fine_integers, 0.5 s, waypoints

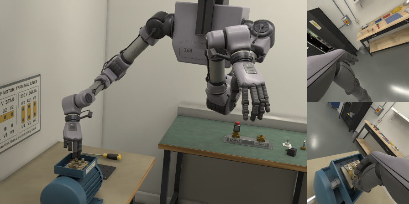R 354 -433 225, 0 -2 -100, 77 64 -1, 13, tips 15 32 124, 22 61 125, 5 61 126, -11 40 66, -27 38 59. L 565 262 599, 0 0 -100, -80 -61 0, 96, tips 15 12 123, 26 -105 124, 5 -106 125, -16 -106 122, -40 -102 103. Base. Camera 1638 436 883, -89 -37 -26, -40 91 7
35371,-43320,22467,13253,28383,-220,1340,1508,3240,12390,2169,6082,12478,500,6077,12565,-1130,4001,6608,-2706,3768,5910,56450,26235,59913,-28141,13956,-19,9600,1502,1198,12309,2592,-10543,12444,500,-10619,12530,-1612,-10634,12168,-3972,-10202,10318,0,0,0

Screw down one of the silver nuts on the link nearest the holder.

35590,-43198,22409,-260,31433,-57,1333,1510,3291,12388,2160,6088,12476,500,6045,12528,-1132,4000,6617,-2710,3766,5918,56437,26283,59896,-28146,13953,-22,9600,1500,1194,12310,2592,-10540,12445,500,-10616,12531,-1612,-10633,12168,-3972,-10201,10319,-12,-1,-1
